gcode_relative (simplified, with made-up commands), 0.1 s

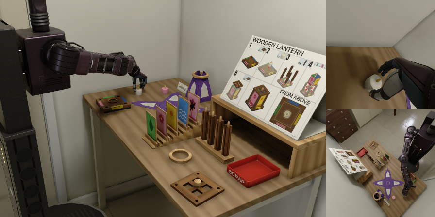R 591 201 839, 1 1 -100, 93 38 1, 46, tips 13 10 105, 20 69 106, 5 68 105, -9 34 55, -18 33 50. Base. Camera -301 -1254 1512, 53 73 -42, 81 -59 1

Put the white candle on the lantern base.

G91 G1 X-0.4 Y-0.5 Z-5.8 A0.0 B0.0 C0.0 S38.3
M100 (thumb) 0.0 0.9 0.0
M100 (index) 0.0 -2.5 0.0
M100 (middle) 0.0 -1.2 0.0
